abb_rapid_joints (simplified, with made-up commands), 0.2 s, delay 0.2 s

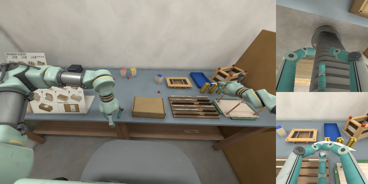R joints 64 77 -79 88 -144 15 -16, 629 -551 212, 92 1 -39, -18 -87 -46, 2, tips 0 -9 145, 8 4 145, -7 6 146. L joints 95 40 -100 127 -111 98 8, 346 146 172, -16 -2 -99, 67 -73 -9, 44, tips 0 30 146, 26 -15 146, -26 -15 146. Torso joints 374. Base. Head 3 45. Camera 102 -4 632, 71 4 -70, 5 -100 -1
T_ROB_R: MoveAbsJ [64.4,77.3,-78.6,87.7,-143.6,14.9,-16.4], v10, fine, tool0;
T_ROB_R: g_MoveTo 2.1;
T_ROB_R: Set_thumb [0.0,-9.1,145.1];
T_ROB_R: Set_index [8.4,3.8,145.0];
T_ROB_R: Set_middle [-7.0,5.5,145.7];
T_ROB_L: MoveAbsJ [95.3,40.4,-99.7,127.3,-111.0,98.0,8.3], v10, fine, tool0;
T_ROB_L: g_MoveTo 43.8;
T_ROB_L: Set_thumb [0.0,29.9,146.5];
T_ROB_L: Set_index [25.9,-15.2,146.3];
T_ROB_L: Set_middle [-25.8,-14.8,146.0];
Set_torso [373.9];
Set_base [0.0,0.0,0.0];
Set_head [2.9,44.7];

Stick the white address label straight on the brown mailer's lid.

T_ROB_R: MoveAbsJ [64.2,77.7,-78.7,87.4,-143.1,14.1,-16.2], v10, fine, tool0;
T_ROB_R: g_MoveTo 0.3;
T_ROB_R: Set_thumb [0.0,-8.4,144.8];
T_ROB_R: Set_index [7.3,3.7,144.6];
T_ROB_R: Set_middle [-4.4,3.4,144.6];
T_ROB_L: MoveAbsJ [95.4,39.8,-99.4,127.7,-111.0,98.2,9.4], v20, fine, tool0;
T_ROB_L: g_MoveTo 44.1;
T_ROB_L: Set_thumb [0.0,30.0,146.5];
T_ROB_L: Set_index [26.3,-15.2,146.4];
T_ROB_L: Set_middle [-26.1,-14.9,146.1];
Set_base [0.8,1.0,0.1];
Set_head [2.8,44.8];
